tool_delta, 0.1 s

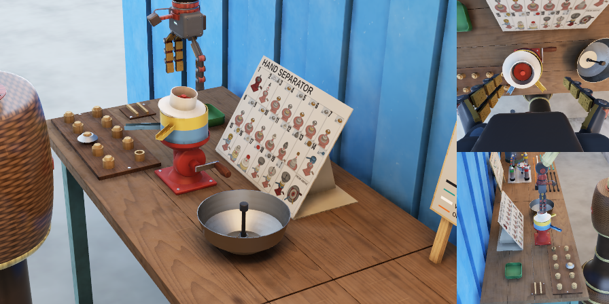R -96 678 1747, 0 100 0, 47 0 -88, 132. Camera 956, 0 45 89, 100 -1 0

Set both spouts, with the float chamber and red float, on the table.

R503472512501499498500
